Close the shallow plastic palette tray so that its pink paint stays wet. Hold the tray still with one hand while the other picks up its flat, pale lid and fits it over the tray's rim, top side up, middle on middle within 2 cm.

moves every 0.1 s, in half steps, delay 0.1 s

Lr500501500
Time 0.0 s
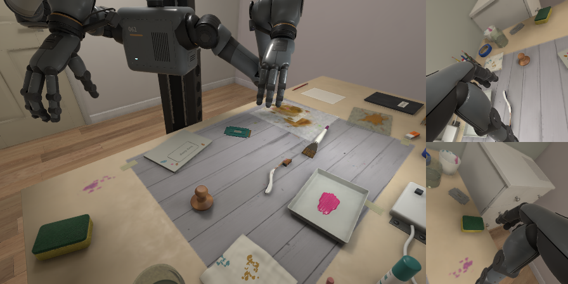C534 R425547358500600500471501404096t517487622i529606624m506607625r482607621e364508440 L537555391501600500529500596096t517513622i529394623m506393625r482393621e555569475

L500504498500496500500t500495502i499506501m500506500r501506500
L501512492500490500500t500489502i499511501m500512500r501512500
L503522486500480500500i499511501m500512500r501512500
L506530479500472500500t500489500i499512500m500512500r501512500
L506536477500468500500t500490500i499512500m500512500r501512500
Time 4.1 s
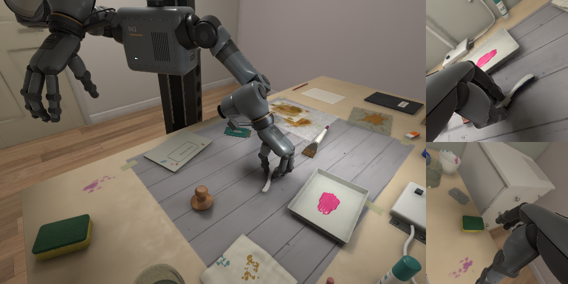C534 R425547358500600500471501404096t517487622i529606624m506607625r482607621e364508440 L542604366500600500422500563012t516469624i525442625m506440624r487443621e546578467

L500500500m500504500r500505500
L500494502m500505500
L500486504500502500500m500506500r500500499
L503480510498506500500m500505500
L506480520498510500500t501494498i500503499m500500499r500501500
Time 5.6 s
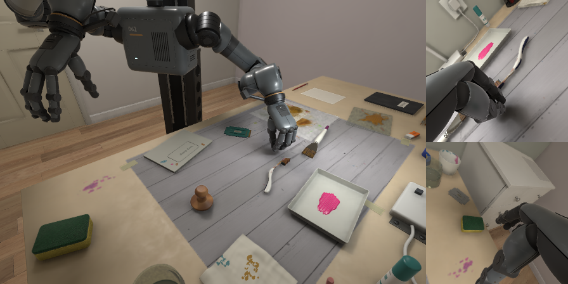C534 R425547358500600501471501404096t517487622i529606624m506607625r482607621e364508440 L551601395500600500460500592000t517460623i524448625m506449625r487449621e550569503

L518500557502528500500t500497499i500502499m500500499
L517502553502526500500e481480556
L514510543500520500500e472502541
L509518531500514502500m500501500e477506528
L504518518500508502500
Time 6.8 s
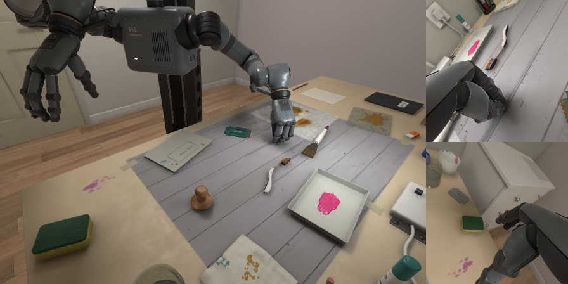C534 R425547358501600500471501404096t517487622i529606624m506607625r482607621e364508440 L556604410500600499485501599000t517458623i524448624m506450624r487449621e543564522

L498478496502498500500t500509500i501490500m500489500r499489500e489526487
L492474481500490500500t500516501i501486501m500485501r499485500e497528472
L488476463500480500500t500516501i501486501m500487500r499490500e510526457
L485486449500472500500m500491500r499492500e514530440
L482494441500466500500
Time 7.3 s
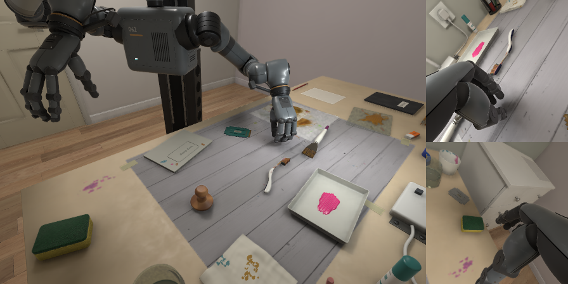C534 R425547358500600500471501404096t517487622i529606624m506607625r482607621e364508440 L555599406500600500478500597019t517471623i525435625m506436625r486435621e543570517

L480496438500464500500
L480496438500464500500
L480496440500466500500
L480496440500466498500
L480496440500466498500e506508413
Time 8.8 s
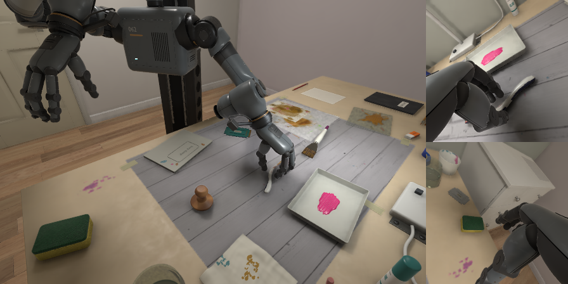C534 R425547358500600500471501404096t517487622i529606624m506607625r482607621e364508440 L542604367500600500415500553020t517472623i525437625m506435625r486434621e541581464

Lt500496500i499506500m500505500r500505500
Lt500496500m500505500r500505500
Lt500496500i500503500m500505500r500505500
Lt500501500i500500499m500505500r500505500
Lm500505500r500505500
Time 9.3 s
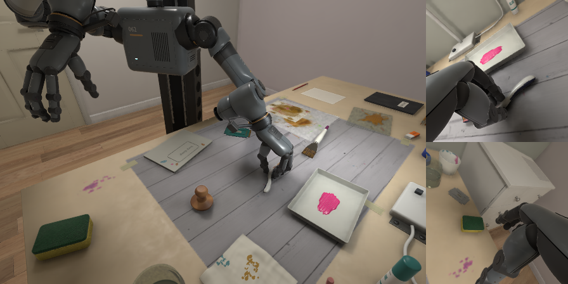C534 R425547358500600500471501404096t517487622i529606624m506607625r482607621e364508440 L542604367500600500415500553010t517468624i524442625m506442625r486442621e541582464

Lm500505500r500505500
Lt500495499i500502500m500500499r500504500
Lt501489498i500505499m500500499
Lt501485496i499507498m500501498
Lr500502499
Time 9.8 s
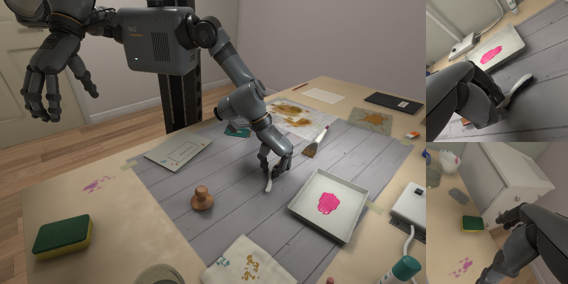C534 R425547358500600500471501404096t517487622i529606624m506607625r482607621e364508440 L542604367500600500416500553007t517468624i524442625m506445624r487447622e541582464

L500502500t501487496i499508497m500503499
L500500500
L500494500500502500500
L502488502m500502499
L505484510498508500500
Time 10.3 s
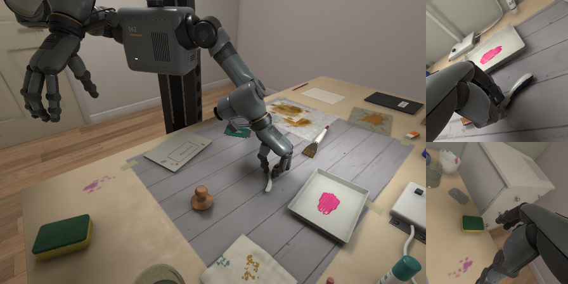C534 R425547358500600500471501404096t517487622i529606624m506607625r482607621e364508440 L542604367500600500416500554006t517467624i524443625m506446624r487447621e542582464

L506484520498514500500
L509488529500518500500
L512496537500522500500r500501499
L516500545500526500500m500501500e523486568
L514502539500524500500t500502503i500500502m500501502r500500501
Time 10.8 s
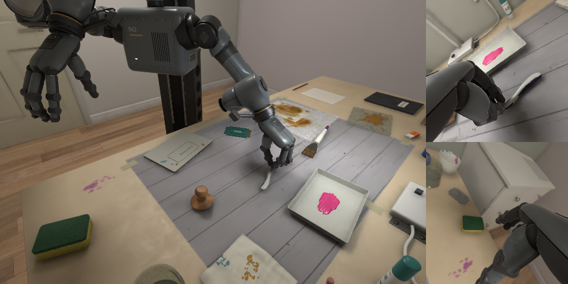C534 R425547358500600500471501404096t517487622i529606624m506607625r482607621e364508440 L544601373500600500424500565000t517459621i524448623m506448623r487449620e545580472

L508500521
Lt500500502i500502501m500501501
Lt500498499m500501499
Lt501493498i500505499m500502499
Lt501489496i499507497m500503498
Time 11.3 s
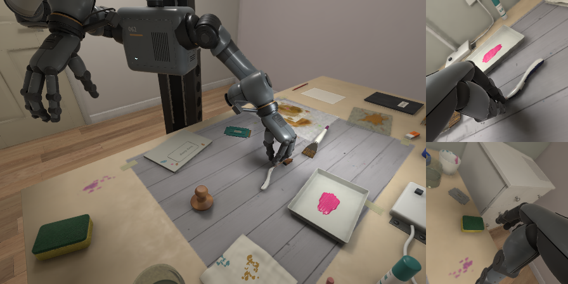C534 R425547358500600501471501404096t517487622i529606624m506607625r482607621e364508440 L546601378500600500431500572000t517460624i524448625m506449625r487449621e547579480

Lt501488496r500499500
L497498494t501497498i500499499m500496500r499494500
L495498486t501510500i501489500m500489501r499489500
L492496481500498500500t500517501i501485500m500484501r499486500
L492494477500496500500i501486500m500487500r499492499
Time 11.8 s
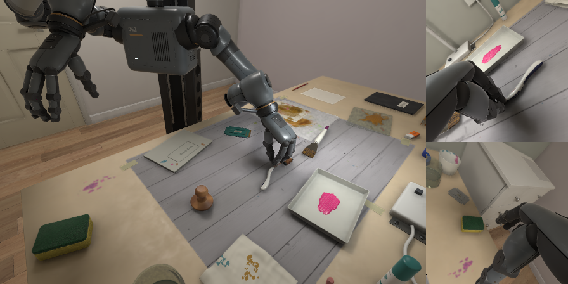C534 R425547358500600500471501404096t517487622i529606624m506607625r482607621e364508440 L545601377500600500431500572000t517459622i524445625m506445624r487443621e547579479

L492494477500496500500m500492500r499493500
L492498477
L492504481500498500500
L494510484r500499500
L497516490
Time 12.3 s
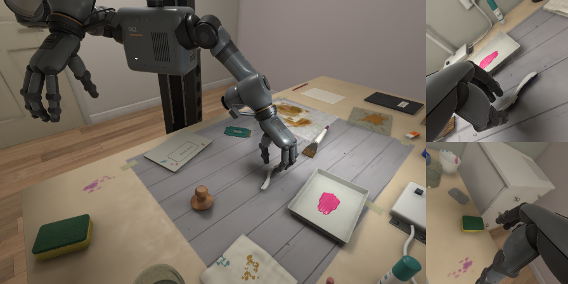C534 R425547358500600500471501404096t517487622i529606624m506607625r482607621e364508440 L543601370500600500429500570026t516474624i525431625m506432625r486432621e546579472

L498518496t500494500i500503500m500504500r500505500
L498514500i499509500m500505500
L500508502t500494500i500504500m500505500r500505500
L500504500t500495500i500505500m500505500r501506500
Lt500499500i500501500m500501500
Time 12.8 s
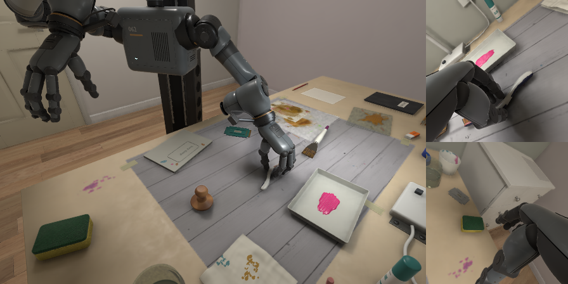C534 R425547358500600500471501404096t517487622i529606624m506607625r482607621e364508440 L543604369500600500429500570016t516469624i525437625m506436625r486436621e545580471

Lt501495498i500504499m500501499
Lt501490497i499506498m500502499r500505500
Lt501488496i499508498m500504499
Lt501490497r500503499
Lr500504498
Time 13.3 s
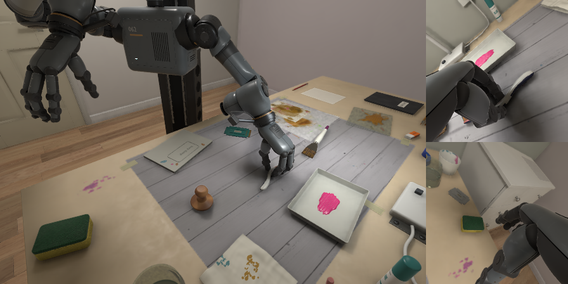C534 R425547358500600500471501404096t517487622i529606624m506607625r482607621e364508440 L543604369500600500429500570009t516465623i525440624m506440624r487442622e545580471

hold
Lt502490497r500502499
hold
L500500504i499507498
L501500512500502500500
L502500522500506500500
L503500534500510500500
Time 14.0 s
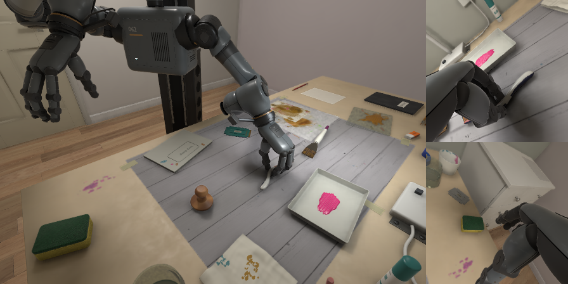C534 R425547358500600500471501404096t517487622i529606624m506607625r482607621e364508440 L543604370500600500429500571007t517465623i525440625m506442623r487443621e545580473

L507502548500514500500e512490559
L508502560500518500500e513486575
L509502567500520500500e508484584
L511502569500522500500e505482588
L513504567500524500500e501476588
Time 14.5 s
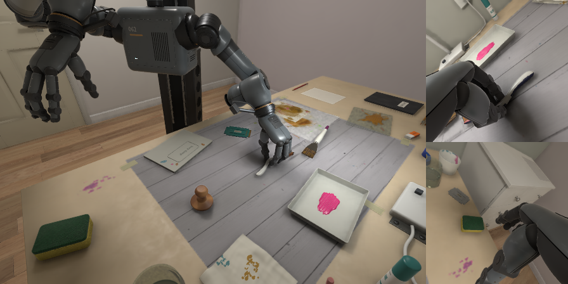C534 R425547358501600501471501404096t517487622i529606624m506607625r482607621e364508440 L544604383500600499440500580007t517465623i525440625m506442623r487443621e548577489

L520504560502526500500e500470580
L525504552502528500500e499466570
L529504545500528500500t501491498e498466564
L528504543500528502500
L528504541502528502500
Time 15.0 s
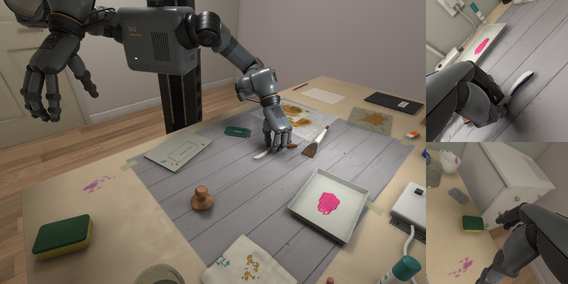C534 R425547358501600500471501404096t517487622i529606624m506607625r482607621e364508440 L549604398500600499461501592007t517465623i525440625m506442623r487443621e547569510

L528504541502528500500t500492498i500506498
L526504538500526500500t500494498m500499500e488478541
L523504532500522500500t500495498i500505498r500501500e481498530
L516504525500516500500e482506518
L510504515500510500500e487506509
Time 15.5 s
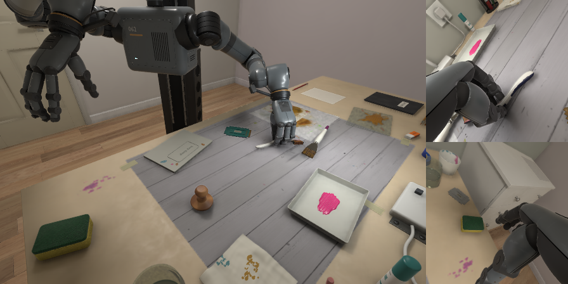C534 R425546358501600500471501404096t517487622i529606624m506607625r482607621e364508440 L556604409500600499484501599008t516465623i525440625m506441623r487443621e545563521

L505504508t501491498i500507498m500501500r500502499e494504503
Lt501490497r500503499e498504498
hold
Li499508498
Lt501494499i500505499r500502499
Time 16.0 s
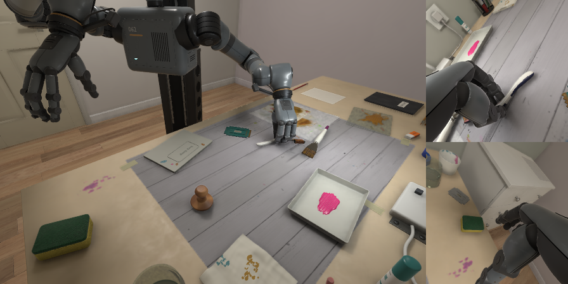C534 R425547358501600500471501404096t517487622i529606624m506607625r482607621e364508440 L557604411501600499488501599008t516465623i525440625m506442623r487443621e544563523

Lt500499500i500501500r500501500
Lt500501500i500499500m500499500r500499500
Lt500501500i500498500m500498500r500498500
Lt500502500i500498500m500497500r500497500
Lt500503500i500497500m500497500r500497500
Lt500507500i501494500m500494501r499492500
Lt500509500i501493500m500494501r499492500
Lt500509501i501493500
Lt501507501i501495500
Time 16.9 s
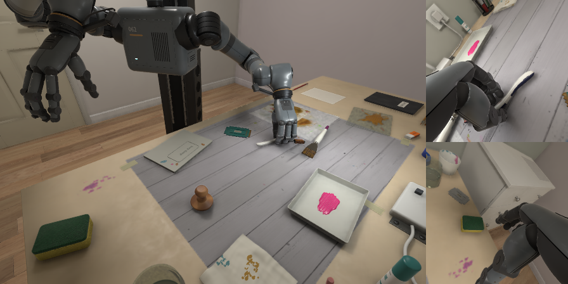C534 R425547358500600500471501404096t517487622i529606624m506607625r482607621e364508440 L557604411501600499488501599022t516472623i525433625m506434624r486433621e544563523

L500500500t501506501m500499500
L500492500i500501500m500499500e498506496
L500478498500502502500t500503500i500503500e495514490
L503464492500504502500t500498500e500516484
L510462483498510500500t500496500e514506477
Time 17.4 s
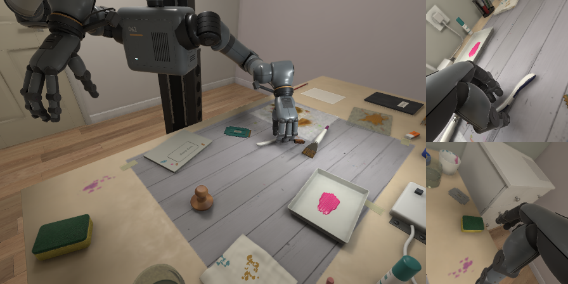C534 R425546358500600500471501404096t517487622i529606624m506607625r482607621e364508440 L558600410500600500490500599029t517478624i525432625m506433624r486432621e543566521

L522474462496518500500
L531488445496526502500
L536494436494532503500
L538494434492532501500
L538492434492532501500
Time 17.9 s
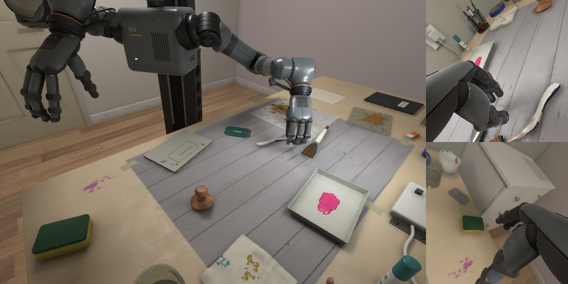C534 R425547358500600500471501404096t517487622i529606624m506607625r482607621e364508440 L565596398498600497511504599025t517474624i525432625m506433624r486432621e551564510

L538490434494532503500
L538492432494532503500
L538494432492532501500
L538494434492534501500
L538494436492534501500
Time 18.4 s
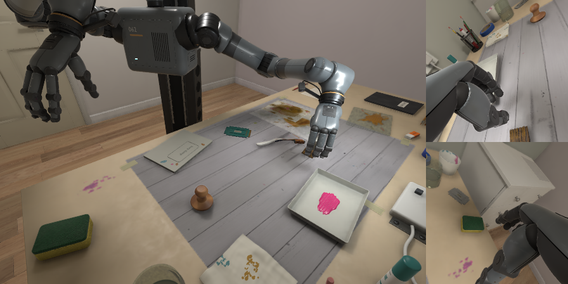C534 R425547358500600500471500404096t517487622i529606624m506607625r482607621e364508440 L575595380494600492540509591025t517474624i525432625m506433624r486432621e559561488

L538496434492532501500
L536500436494530501500
L531506447494526501500
L524512459494520501500
L517512472496512500500
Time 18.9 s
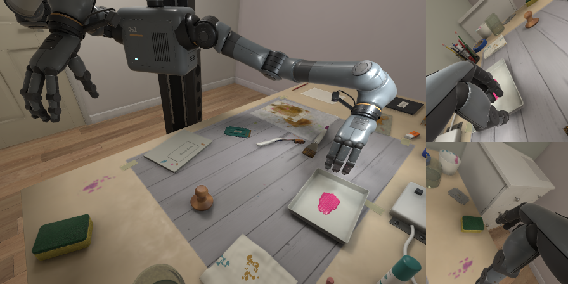C534 R425547358500600500471500404096t517487622i529606624m506607625r482607621e364508440 L585596363490599489564515576025t517474624i525432625m506433624r486432621e560554460

L510506483498508500500
L505502493
hold
hold
hold
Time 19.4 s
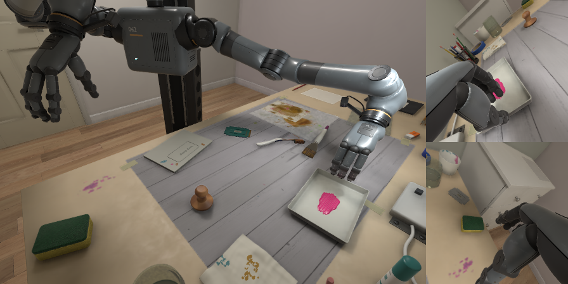C534 R425547358500600500471501404096t517487622i529606624m506607625r482607621e364508440 L587597360489599489567516572025t517474624i525432625m506433624r486432621e557551450

L502508500
L502516500t499497500i500502500m500502500r500504500
L504522500t499495500i500504500m500505500r501506500
L504524500t500494500i500504500r501506500
L504520500t500494500i500505500m500505500r501506500
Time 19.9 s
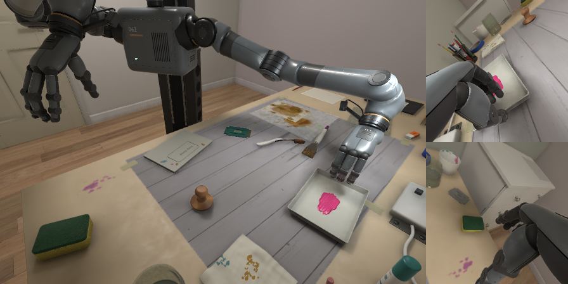C534 R425547358500600500471501404096t517487622i529606624m506607625r482607621e364508440 L587601360489599489567515572017t517470624i525436625m506437624r486437621e556552448

L502512500t500495500i500505500m500505500r501506500
L500504500t500495500i500505500m500505500r501506499
L500502500t500495500i500505500m500505500r501506499
Lt500494500i500505500m500505500r501506500
Lt500494500i500505500m500505500
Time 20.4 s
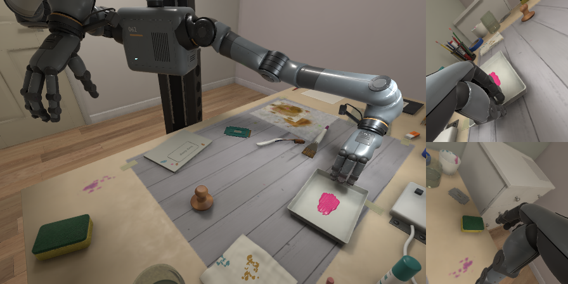C534 R425547358500600500471501404096t517487622i529606624m506607625r482607621e364508440 L588603360489599489567515572004t517463624i524442625m506443625r487446621e555552447

Lt500499500i499505500m500505500r500501500
Lt500495498i500501499m500501499r500502499
Lt501490496i500503498
Lt502486495i500504498m500502498
Li500505498r500502499
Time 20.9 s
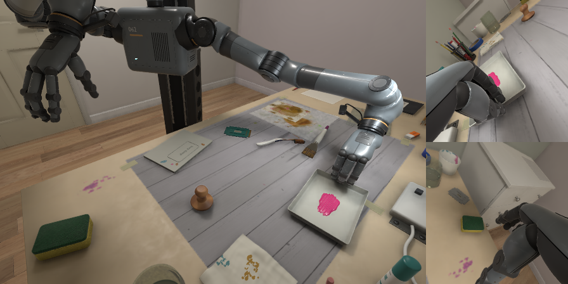C534 R425547358500600500471501404096t517487622i529606624m506607625r482607621e364508440 L588603360490599489567515572000t517461624i524445624m506445625r487447621e555552447

Li500506498m500504498
Lt501488496
L492500505
L485498510
L472498519
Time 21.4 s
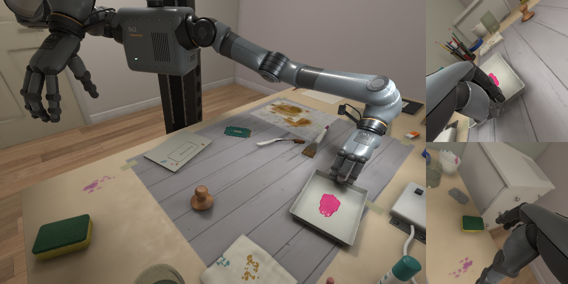C534 R425547358500600501471501404096t517487622i529606624m506607625r482607621e364508440 L586603361490599489567515572000t517460624i524445625m506446624r487448621e556553450

L462500526
L449500533e515522577
L439500538502500500500e512520581
L432500543
L428500543
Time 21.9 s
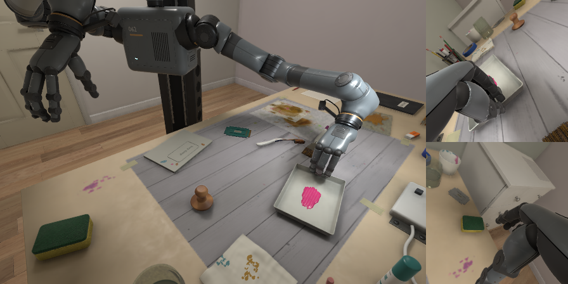C534 R425547358500600501471501404096t517487622i529606624m506607625r482607621e364508440 L574603369490599489567515573000t517460624i524444625m506446624r487449620e559559466

L426500543
L428500543500502500500
L428502543
L428502543
L428502543500500500500
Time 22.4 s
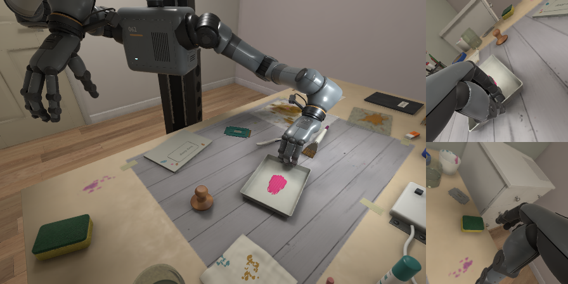C534 R425547358500600501471501404096t517487622i529606624m506607625r482607621e364508440 L554603380490599489567515572000t517460623i524444625m506446624r487449620e558564485

L428504545e491500555
L426504545
L428504545
L432506541502502500500
L437506538
